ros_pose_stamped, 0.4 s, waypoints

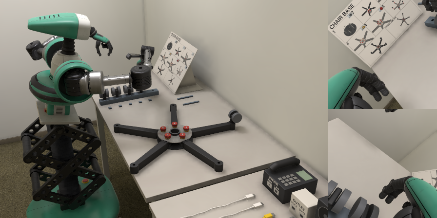R 489 121 125, 0 1 -100, 6 100 1, 67, tips 15 6 124, 23 88 125, 6 88 125, -10 40 66, -21 39 59. L 354 462 183, 0 1 -100, -97 25 0, 38, tips 15 -20 124, 24 -74 126, 6 -73 126, -10 -40 66, -22 -39 60. Base. Camera -103 -1796 954, 31 83 -46, 93 -37 -3
right_pose: {position: {x: 0.4891, y: 0.1211, z: 0.1248}, orientation: {x: 0.031, y: 0.999, z: 0.005, w: 0.001}}
right_gripper: {position: 0.0670}
right_thumb: {thumb_x: 0.0146, thumb_y: 0.0058, thumb_z: 0.1241}
right_index: {index_x: 0.0233, index_y: 0.0877, index_z: 0.1251}
right_middle: {middle_x: 0.0058, middle_y: 0.0878, middle_z: 0.1252}
right_ring: {ring_x: -0.0100, ring_y: 0.0400, ring_z: 0.0657}
right_little: {little_x: -0.0215, little_y: 0.0392, little_z: 0.0594}
left_pose: {position: {x: 0.3539, y: 0.4624, z: 0.1830}, orientation: {x: -0.612, y: 0.791, z: 0.002, w: 0.004}}
left_gripper: {position: 0.0383}
left_thumb: {thumb_x: 0.0153, thumb_y: -0.0201, thumb_z: 0.1244}
left_index: {index_x: 0.0239, index_y: -0.0737, index_z: 0.1258}
left_middle: {middle_x: 0.0058, middle_y: -0.0731, middle_z: 0.1257}
left_ring: {ring_x: -0.0100, ring_y: -0.0399, ring_z: 0.0657}
left_little: {little_x: -0.0215, little_y: -0.0388, little_z: 0.0600}
base: {forward: 0.0000, left: 0.0000, turn_left: 0.000}

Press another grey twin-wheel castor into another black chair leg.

right_pose: {position: {x: 0.4783, y: 0.1413, z: 0.1243}, orientation: {x: -0.003, y: 1.000, z: 0.007, w: 0.001}}
right_gripper: {position: 0.0672}
right_thumb: {thumb_x: 0.0149, thumb_y: 0.0054, thumb_z: 0.1242}
right_index: {index_x: 0.0234, index_y: 0.0883, index_z: 0.1251}
right_middle: {middle_x: 0.0059, middle_y: 0.0882, middle_z: 0.1246}
right_ring: {ring_x: -0.0101, ring_y: 0.0408, ring_z: 0.0652}
right_little: {little_x: -0.0212, little_y: 0.0392, little_z: 0.0591}
left_pose: {position: {x: 0.3536, y: 0.4617, z: 0.1826}, orientation: {x: -0.612, y: 0.791, z: 0.002, w: 0.004}}
left_gripper: {position: 0.0381}
left_thumb: {thumb_x: 0.0159, thumb_y: -0.0195, thumb_z: 0.1244}
left_index: {index_x: 0.0239, index_y: -0.0733, index_z: 0.1258}
left_ring: {ring_x: -0.0101, ring_y: -0.0400, ring_z: 0.0657}
left_little: {little_x: -0.0212, little_y: -0.0387, little_z: 0.0600}
